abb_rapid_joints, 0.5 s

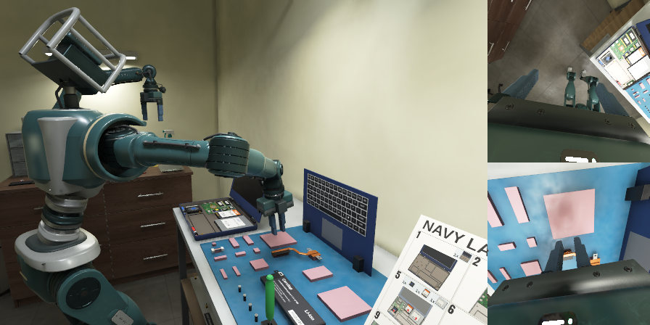R joints 101 81 -119 99 -98 65 -45, 424 -477 71, 14 -6 -99, 90 -42 15, 22. L joints 141 37 -124 81 -52 98 -146, 472 250 406, 0 0 -100, 0 -100 0, 110. Torso joints 412. Base. Camera -335 -930 490, 77 60 -21, 62 -79 -1
T_ROB_R: MoveAbsJ [101.2,80.8,-119.3,99.0,-97.6,65.2,-44.9], vmax, fine, tool0;
T_ROB_R: g_MoveTo 21.7;
T_ROB_L: MoveAbsJ [141.4,37.3,-124.0,81.3,-52.1,97.9,-145.5], vmax, fine, tool0;
T_ROB_L: g_MoveTo 110.0;
Set_torso [412.5];
Set_base [0.0,0.0,0.0];

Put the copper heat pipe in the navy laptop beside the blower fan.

T_ROB_R: MoveAbsJ [97.2,79.0,-117.8,78.9,-84.4,69.8,-68.5], vmax, fine, tool0;
Set_base [-0.1,-0.1,0.0];
